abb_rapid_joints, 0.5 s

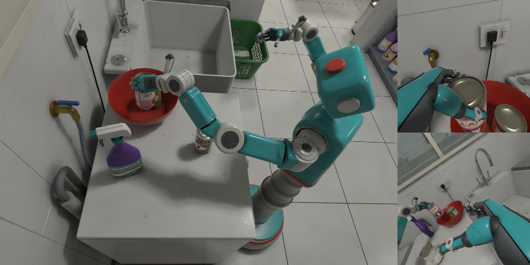R joints 70 50 -23 109 -83 59 -96, 376 -85 1135, -6 99 -13, 99 4 -12, 63, tips 10 -8 81, 14 69 82, 3 70 83, -8 70 80, -19 69 68. L joints 100 41 -51 49 42 -64 75, 543 324 1087, 66 -28 -69, -48 -87 -10, 59, tips 10 6 81, 14 -63 83, 3 -64 83, -8 -63 80, -18 -60 72. Torso joints 295. Camera 68 644 1676, 32 -44 -84, -71 -69 10
T_ROB_R: MoveAbsJ [70.2,50.4,-23.1,108.9,-83.1,58.8,-96.2], vmax, fine, tool0;
T_ROB_R: g_MoveTo 63.4;
T_ROB_R: Set_thumb [9.8,-7.6,81.3];
T_ROB_R: Set_index [13.9,69.4,82.1];
T_ROB_R: Set_middle [2.6,69.8,82.7];
T_ROB_R: Set_ring [-8.3,70.1,80.3];
T_ROB_R: Set_little [-18.6,68.6,67.6];
T_ROB_L: MoveAbsJ [99.9,41.1,-50.9,49.2,42.0,-64.2,74.7], vmax, fine, tool0;
T_ROB_L: g_MoveTo 59.3;
T_ROB_L: Set_thumb [9.8,5.7,81.1];
T_ROB_L: Set_index [13.8,-63.4,83.1];
T_ROB_L: Set_middle [3.0,-63.7,83.1];
T_ROB_L: Set_ring [-8.4,-63.2,80.1];
T_ROB_L: Set_little [-18.5,-59.5,71.8];
Set_torso [295.3];

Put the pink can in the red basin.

T_ROB_R: MoveAbsJ [70.2,50.3,-23.1,108.8,-83.1,58.9,-96.2], vmax, fine, tool0;
T_ROB_L: MoveAbsJ [93.3,41.4,-51.2,50.2,39.8,-59.2,77.8], vmax, fine, tool0;
T_ROB_L: g_MoveTo 44.3;
T_ROB_L: Set_thumb [7.8,-6.3,82.1];
T_ROB_L: Set_index [13.8,-52.5,84.3];
T_ROB_L: Set_middle [3.4,-52.8,82.6];
T_ROB_L: Set_ring [-7.5,-57.3,80.2];
T_ROB_L: Set_little [-18.4,-59.4,71.9];
